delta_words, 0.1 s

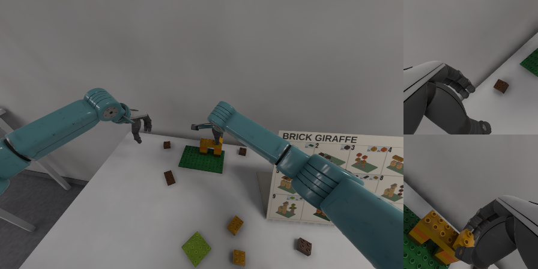R 68 466 493, 3 100 2, 17 -3 99, 25, tips 15 26 124, 21 66 125, 3 66 125. L -229 422 473, -1 100 0, -20 0 -98, 56, tips 15 -11 124, 21 -82 126, 4 -82 126. Base. Head 2 42. Camera 573, 0 67 74, 100 0 0

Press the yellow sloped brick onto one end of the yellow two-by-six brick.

R down 6 tipaway 0 close 15t503531488i499478492m501488496 L right 0 open 1t500501500i500500500m500500500 B500500500 E500500
